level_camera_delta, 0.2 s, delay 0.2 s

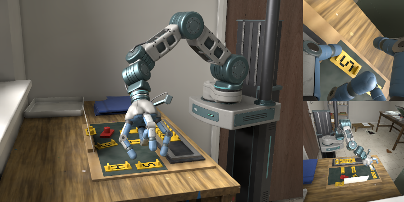R -7 375 908, 16 78 -61, -97 0 -25, 68, tips 0 -43 158, 62 0 158, 0 44 158, 24 0 98. Camera 425, 0 24 97, 100 -1 0

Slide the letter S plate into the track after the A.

R500514500500500500499t500499500i500500500m500500500r500500500
